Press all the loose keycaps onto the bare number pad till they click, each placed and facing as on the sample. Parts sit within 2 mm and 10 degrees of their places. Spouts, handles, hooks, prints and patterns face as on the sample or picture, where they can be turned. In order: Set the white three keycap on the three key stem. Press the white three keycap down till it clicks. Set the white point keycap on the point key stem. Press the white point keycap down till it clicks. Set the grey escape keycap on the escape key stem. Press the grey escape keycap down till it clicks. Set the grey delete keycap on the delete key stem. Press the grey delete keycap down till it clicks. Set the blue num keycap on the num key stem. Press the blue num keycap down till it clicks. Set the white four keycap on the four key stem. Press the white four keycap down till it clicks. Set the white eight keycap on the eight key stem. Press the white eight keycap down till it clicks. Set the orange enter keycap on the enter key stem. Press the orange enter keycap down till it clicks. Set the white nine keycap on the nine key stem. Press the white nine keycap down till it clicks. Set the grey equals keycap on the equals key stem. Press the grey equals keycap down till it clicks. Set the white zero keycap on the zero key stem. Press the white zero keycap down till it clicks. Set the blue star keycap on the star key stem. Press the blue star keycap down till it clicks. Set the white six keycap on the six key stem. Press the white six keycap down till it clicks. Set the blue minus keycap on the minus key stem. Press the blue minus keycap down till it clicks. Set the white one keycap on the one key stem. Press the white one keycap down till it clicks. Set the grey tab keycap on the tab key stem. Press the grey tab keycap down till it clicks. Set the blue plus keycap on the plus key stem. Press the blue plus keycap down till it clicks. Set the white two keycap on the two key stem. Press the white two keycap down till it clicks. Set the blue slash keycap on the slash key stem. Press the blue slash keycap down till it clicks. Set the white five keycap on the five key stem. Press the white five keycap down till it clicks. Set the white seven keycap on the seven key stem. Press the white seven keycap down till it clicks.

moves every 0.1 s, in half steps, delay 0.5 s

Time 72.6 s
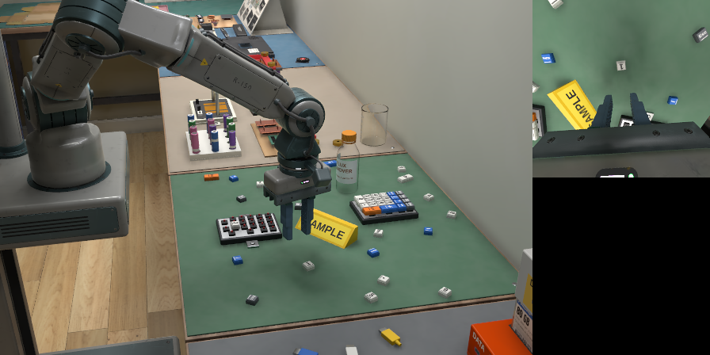C526 R513653504499600501413500451028e442551481

R541530475499486498500
R522520489
R509510496
hold
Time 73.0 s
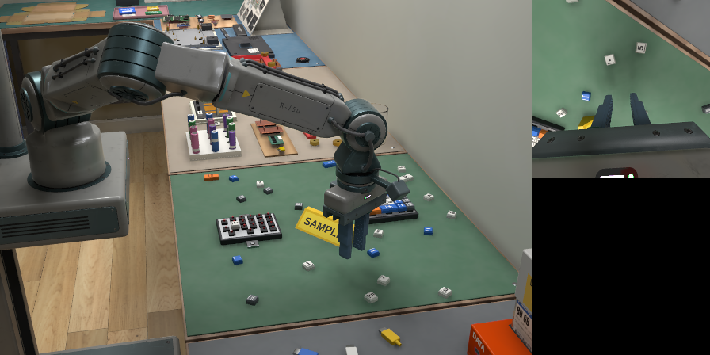C526 R539653488499600501430500428028e455568481

hold
hold
R499506498499498498500
R500514497
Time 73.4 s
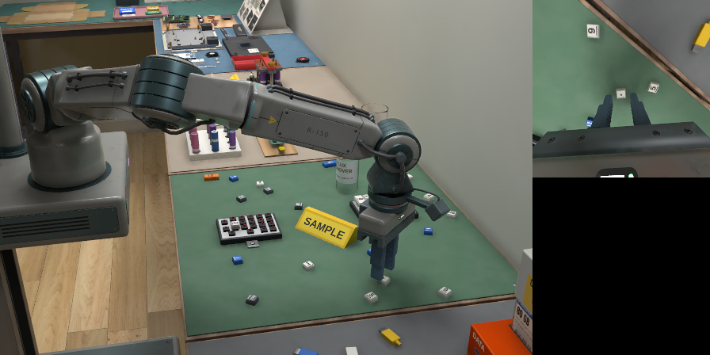C526 R549659482499600501439500421028e463579483

R499516498
R500512500
hold
R500502500500500500483
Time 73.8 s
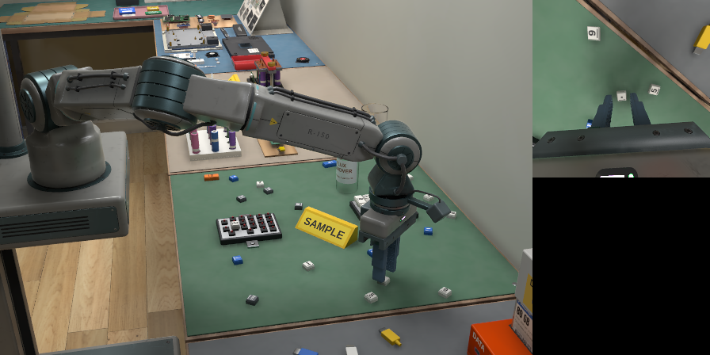C526 R549659481500600500438500421028e464579484

hold
hold
hold
R500498500
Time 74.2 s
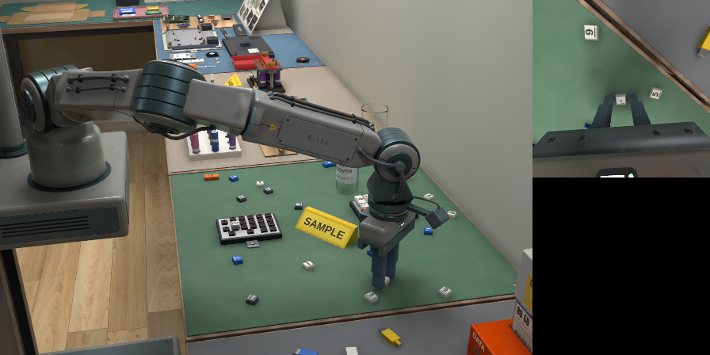C526 R549662481500600500439500421028e464580483

R500490500
R498478501
R492468506500496500500
R481462511500492500500
R459468522500486500500
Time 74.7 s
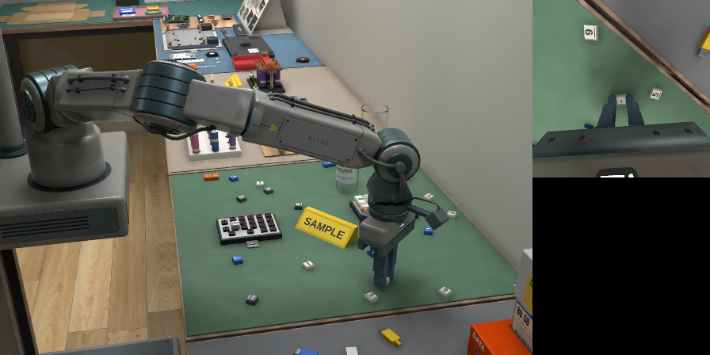C526 R549662481500600500439500421016e464580483

R441476534501480502500
R420486547501474502500
R407494556501468502500
R398496560500466500500
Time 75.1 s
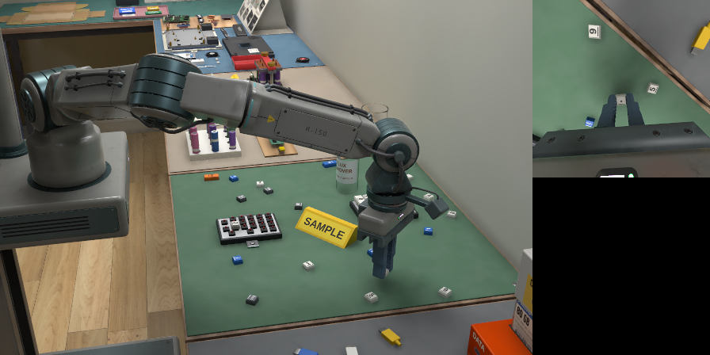C526 R548658481501600500440500420016e462578483

R398498560501466502500
R398500560501466502500
R400500559501464502500
R398500560503464500500
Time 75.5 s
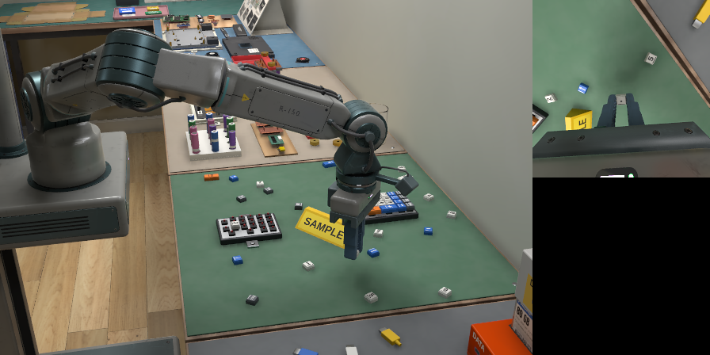C526 R537653488500600500452500412016e453568479

R400500559503466500500
R403500557501466502500
R407500556500468500500
R423504547500474500500
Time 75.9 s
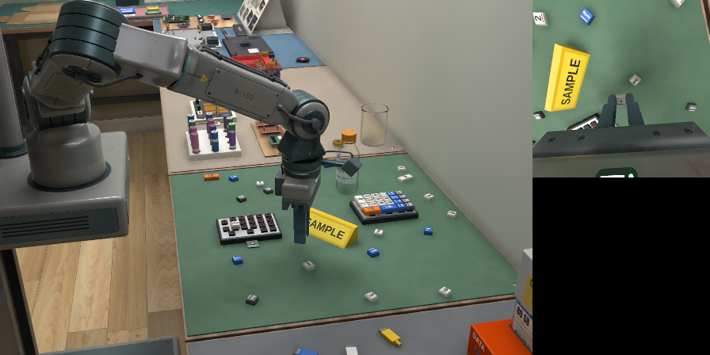C526 R515653501500600499475499403016e439557476

R441510534501480502500
R465512521501488502500
R483508510500494500500
hold
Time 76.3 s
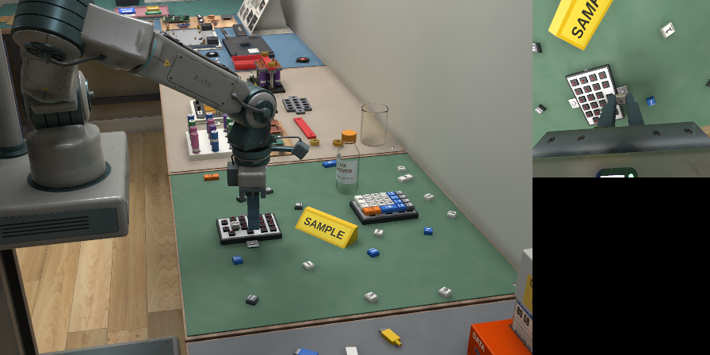C526 R491653515500600500504500400016e427549476

hold
hold
hold
R502508499500498500500
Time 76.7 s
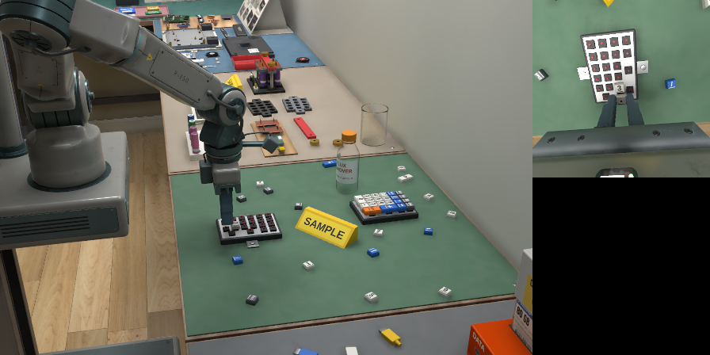C526 R480655521500600500517500401016e423545477

R502514499500496500500
R502514499
R500510500
hold
hold
